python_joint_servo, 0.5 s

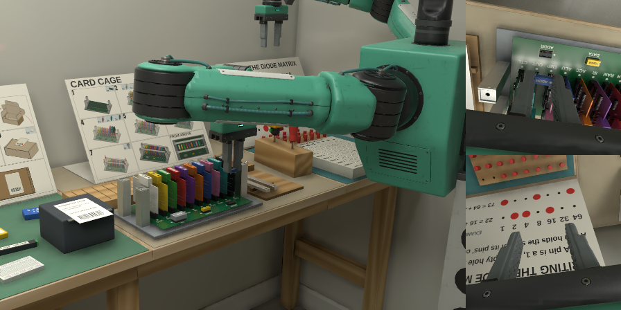R joints 122 41 -112 68 -68 100 -143, 683 -362 348, 0 0 -100, 21 98 0, 50. L joints 98 53 -99 131 -88 84 -116, 428 199 114, 0 0 -100, 23 97 0, 20. Torso joints 566. Base. Camera -333 1298 549, 54 -79 -29, -82 -58 3
right.servo_j([2.137, 0.707, -1.947, 1.185, -1.186, 1.740, -2.500])
right.gripper.move(0.050)
left.servo_j([1.712, 0.918, -1.736, 2.284, -1.544, 1.470, -2.020])
left.gripper.move(0.020)
torso.move(0.566)
base.move(0.000, 0.000, 0.000)

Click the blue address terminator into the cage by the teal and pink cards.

right.servo_j([2.136, 0.709, -1.948, 1.189, -1.187, 1.737, -2.498])
left.servo_j([1.601, 0.917, -1.828, 2.273, -1.713, 1.377, -1.988])
left.gripper.move(0.000)
torso.move(0.567)
base.move(0.000, 0.000, 0.001)
